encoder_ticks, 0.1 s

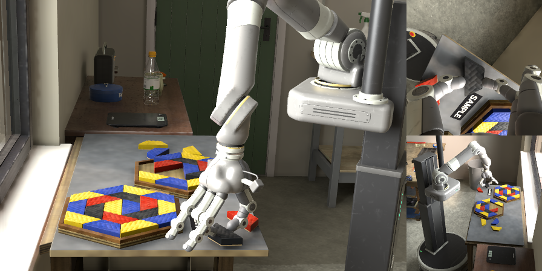R joints -59 55 30 93 -52 47 36, 170 595 870, 3 5 -100, 50 87 5, 34, tips 0 -30 158, 30 113 167, 0 27 160, -30 116 164. Torso joints 836. Base. Camera -270 1809 1465, 36 -89 -28, -92 -39 5
1381,2674,2386,3103,1451,2582,2455,34,0,-30,158,30,113,167,0,27,160,-30,116,164,836,0,0,2048

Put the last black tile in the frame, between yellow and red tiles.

1390,2657,2392,3111,1457,2591,2444,30,0,-28,157,30,118,163,0,24,159,-30,113,166,836,0,0,2048
